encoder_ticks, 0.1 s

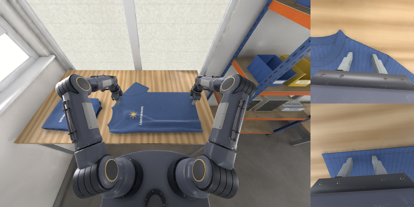R joints 14 60 2 65 -27 53 -86, 597 -314 23, 0 0 -100, -100 1 0, 52. L joints 14 61 4 65 -29 53 -85, 597 301 21, -1 0 -100, 100 0 -1, 52. Torso joints 550. Base. Head 0 54. Camera 47 0 754, 58 0 -82, 0 -100 0
2209,2733,2074,2788,1736,2652,1065,52,2207,2739,2095,2791,1715,2657,1085,52,550,0,0,2048,2048,2667

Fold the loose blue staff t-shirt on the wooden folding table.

2213,2745,2078,2777,1737,2652,1056,58,2208,2752,2095,2777,1715,2658,1083,58,550,0,0,2048,2048,2667
